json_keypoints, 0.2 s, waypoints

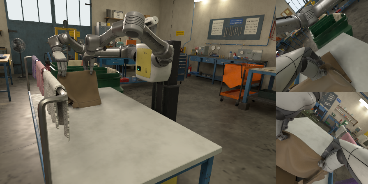R 706 -31 1019, 0 8 -100, -5 100 8, 1, tips 18 46 133, 18 65 136, 6 62 136, -11 56 132. L 530 -40 1022, -1 5 -100, -6 100 5, 1, tips 17 -42 135, 26 -58 136, 5 -59 136, -11 -54 130. Base. Camera 880 1209 1236, -49 -83 -26, -86 50 4
{"right": {"points": [706.2, -39.7, 1138.9, 706.9, -41.2, 1018.5, 705.7, -20.1, 1020.1], "thumb": [17.9, 46.2, 132.8], "index": [17.7, 64.9, 136.1], "middle": [6.0, 62.1, 136.0], "ring": [-10.9, 55.9, 131.6]}, "left": {"points": [531.6, -45.7, 1141.5, 529.7, -29.2, 1022.2, 530.9, -49.9, 1021.2], "thumb": [17.0, -41.7, 134.7], "index": [26.3, -58.3, 136.4], "middle": [5.2, -59.1, 136.1], "ring": [-10.7, -53.5, 130.1]}, "base": [0.0, 0.0, 0.000]}

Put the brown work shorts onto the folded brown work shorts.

{"right": {"points": [708.1, -67.5, 1119.5, 707.9, -64.1, 999.1, 706.8, -44.3, 1001.3], "thumb": [21.6, 77.1, 116.0], "index": [20.9, 40.2, 125.7], "middle": [6.0, 48.9, 129.7], "ring": [-10.9, 55.6, 131.1]}, "left": {"points": [531.1, -73.5, 1122.1, 530.5, -54.2, 1003.2, 531.7, -74.1, 1001.7], "thumb": [22.0, -80.6, 114.2], "index": [19.9, -34.2, 124.6], "middle": [5.4, -45.9, 129.3], "ring": [-10.7, -51.1, 129.0]}, "base": [0.0, -0.2, 0.000]}
